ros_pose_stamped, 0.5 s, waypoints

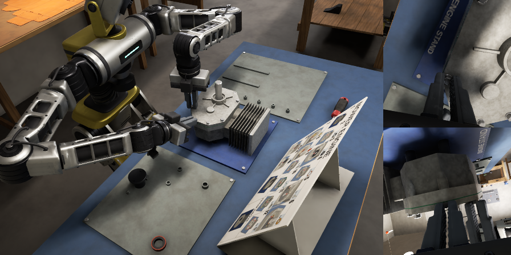R 378 -89 934, 18 91 -37, -98 20 0, 5. L 347 -29 945, 0 -1 -100, 98 21 0, 9. Base. Camera 770 -687 1577, -40 61 -68, 87 49 -7
right_pose: {position: {x: 0.3779, y: -0.0893, z: 0.9341}, orientation: {x: -0.526, y: 0.641, z: 0.354, w: 0.433}}
right_gripper: {position: 0.0051}
left_pose: {position: {x: 0.3472, y: -0.0288, z: 0.9446}, orientation: {x: 0.627, y: 0.779, z: -0.002, w: 0.004}}
left_gripper: {position: 0.0094}
base: {forward: 0.0000, left: 0.0000, turn_left: 0.000}

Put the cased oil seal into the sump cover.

right_pose: {position: {x: 0.3676, y: -0.1554, z: 0.9559}, orientation: {x: -0.536, y: 0.645, z: 0.350, w: 0.418}}
right_gripper: {position: 0.0554}
left_pose: {position: {x: 0.3475, y: -0.0258, z: 0.9491}, orientation: {x: 0.622, y: 0.783, z: -0.002, w: 0.004}}
left_gripper: {position: 0.0244}
base: {forward: 0.0001, left: 0.0001, turn_left: 0.000}
